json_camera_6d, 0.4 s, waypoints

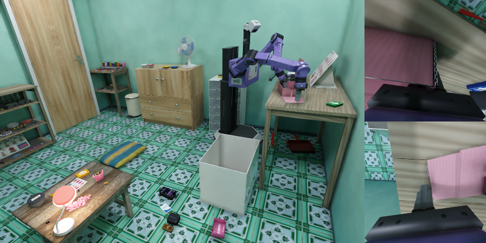R 809 -158 1428, 7 91 40, 26 -41 88, 0. L 908 -296 1770, 53 82 23, 26 -41 87, 18. Base. Camera 950, -7 -91 -40
{"right": {"position": [0.809, -0.158, 1.428], "rotation": [-0.963, -0.041, 0.267, 0.261, -0.406, 0.876], "gripper": 0.000}, "left": {"position": [0.908, -0.296, 1.770], "rotation": [-0.809, 0.400, 0.431, 0.263, -0.410, 0.874], "gripper": 0.018}, "base": [0.000, 0.000, 0.000]}

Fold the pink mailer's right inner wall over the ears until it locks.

{"right": {"position": [0.814, -0.130, 1.444], "rotation": [-0.963, -0.043, 0.266, 0.260, -0.407, 0.876], "gripper": 0.000}, "left": {"position": [0.913, -0.289, 1.774], "rotation": [-0.796, 0.417, 0.439, 0.267, -0.409, 0.873], "gripper": 0.018}, "base": [0.000, 0.000, 0.000]}
